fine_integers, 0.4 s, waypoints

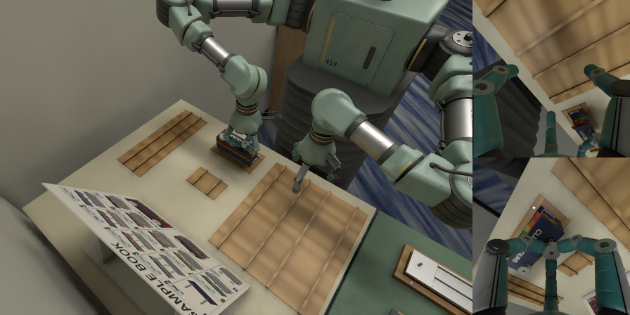R 373 -138 84, 0 0 -100, 98 20 0, 20, tips 0 -18 132, 16 9 131, -15 9 131. L 351 72 102, 0 0 -100, 100 4 0, 110, tips 0 63 147, 55 -31 147, -55 -32 147. Base. Camera 820 204 708, -49 -41 -77, -65 76 1
37278,-13798,8447,-19811,-24352,14,2008,0,-1807,13182,1625,877,13141,-1536,855,13126,35091,7163,10230,-21702,-22686,46,11036,0,6343,14692,5468,-3148,14654,-5450,-3164,14668,0,0,0

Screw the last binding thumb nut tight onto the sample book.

37204,-13784,6921,-19817,-24353,7,508,0,-1297,12892,787,432,12614,-759,454,12684,35083,7152,10235,-21698,-22684,43,11096,0,6362,14688,5498,-3169,14650,-5477,-3190,14664,-1,-6,-1
